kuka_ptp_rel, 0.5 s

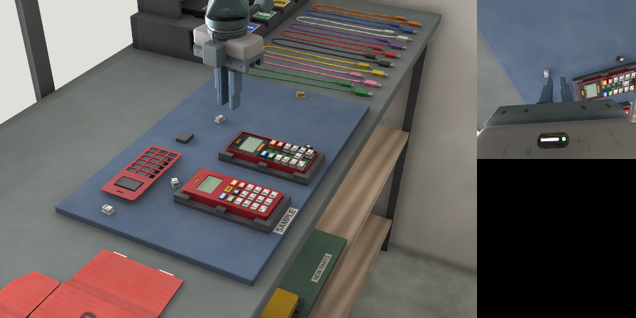R joints 23 50 38 82 -33 61 -52, 656 -2 66, -1 0 -100, -96 29 1, 14. Torso joints 482. Camera 301 816 556, 31 -76 -57, -92 -38 0

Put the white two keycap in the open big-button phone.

PTP_REL {A1 -0.18, A2 3.69, A3 -0.05, A4 -3.96, A5 -1.37, A6 0.35, A7 0.53}
